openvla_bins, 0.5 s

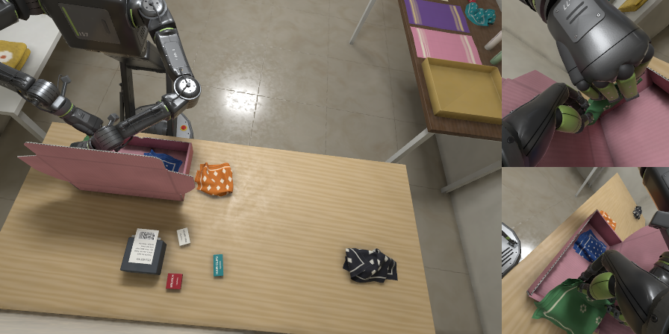R -576 -115 1017, -28 52 81, 96 17 22, 0, tips 14 37 126, 21 51 126, 3 51 126, -13 47 122, -28 49 109. L -579 -18 977, -27 50 82, 96 17 21, 0, tips 19 -45 122, 21 -61 124, 5 -52 126, -13 -52 122, -28 -54 109. Base. Camera 1082, 10 -42 -90

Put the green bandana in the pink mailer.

141 139 148 129 116 136 0 128 128 128 128 128 128 128 128 128 128 128 128 128 128 128 141 139 148 128 115 136 0 128 128 128 128 128 128 128 128 128 128 128 128 128 128 128 128 128 128
